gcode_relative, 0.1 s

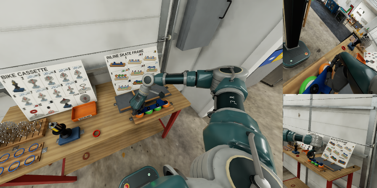R 426 -140 48, 0 -1 -100, -37 93 -1, 6, tips 17 32 106, 18 61 108, 6 43 67, -10 40 59, -21 40 53. Base. Head -23 48. Camera 126 -34 574, 62 -26 -74, -39 -92 0

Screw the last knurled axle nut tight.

G91 G1 X0.4 Y-0.7 Z0.1 A-0.2 B0.2 C-10.5 S0.0
M100 (middle) 0.0 0.0 -2.0
M100 (little) -0.5 1.3 -2.1
